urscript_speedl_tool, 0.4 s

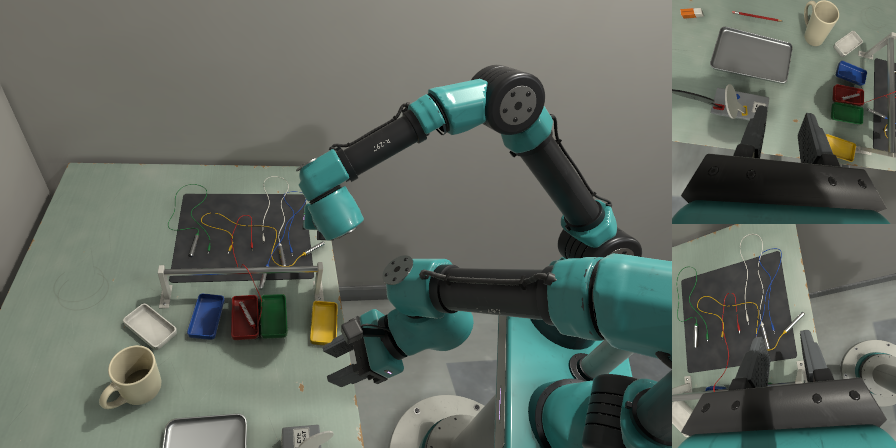R 50 710 712, -11 74 66, 99 5 11, 40. L 84 668 340, -71 69 -11, -16 -1 99, 40. Camera 896, 9 71 70, 99 -12 0

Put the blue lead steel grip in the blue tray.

speedl(in_tool([0.170, 0.163, 0.073, -0.06, -0.10, 0.02]), a=5) # right
rq_move(147) # right
speedl(in_tool([0.012, 0.209, 0.074, 0.31, -0.08, -0.33]), a=5) # left
rq_move(145) # left
